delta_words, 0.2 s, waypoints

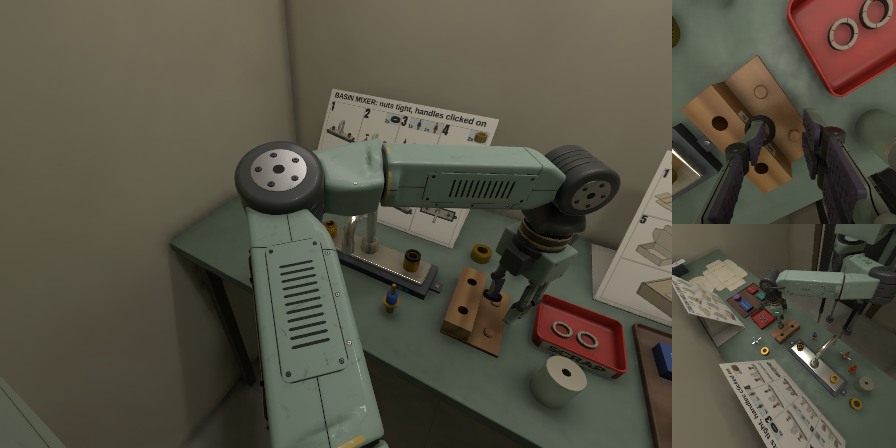R 298 456 341, 0 100 0, 41 0 -91, 39. Base. Head 31 40. Camera 524, 0 64 77, 100 0 0

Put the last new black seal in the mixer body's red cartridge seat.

R left 20 away 10 cw 1 close 23 B500500500
